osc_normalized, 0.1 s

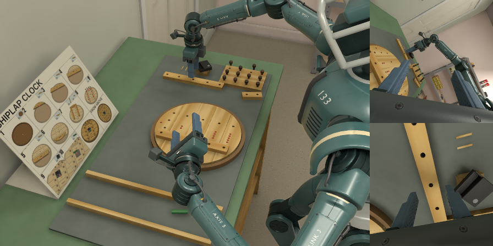R 556 -417 66, 0 0 -100, -10 -99 0, 48. L 454 110 271, 26 -97 0, -62 -16 77, 73. Base. Camera 244 915 1054, 19 -71 -68, -97 -24 -1

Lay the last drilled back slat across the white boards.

[-0.001, -0.001, -0.029, 0.003, -0.006, 0.007, 0.13, 0.000, 0.000, 0.000, 0.000, 0.000, 0.000, -0.33, 0.000, 0.000, 0.000]
